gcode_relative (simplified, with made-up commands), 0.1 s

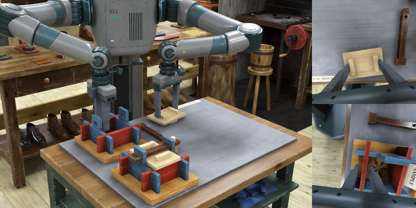R 562 -174 71, 0 0 -100, 91 41 0, 36. L 439 106 48, 0 0 -100, 52 -85 0, 93. Base. Camera 1963 -328 740, -89 23 -38, 24 97 1

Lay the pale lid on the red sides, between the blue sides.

T1 G91 G1 X0.1 Y-0.3 Z9.1
T2 G91 G1 X0.1 Y-0.2 Z10.0 A0.0 B0.0 C0.0 S83.4
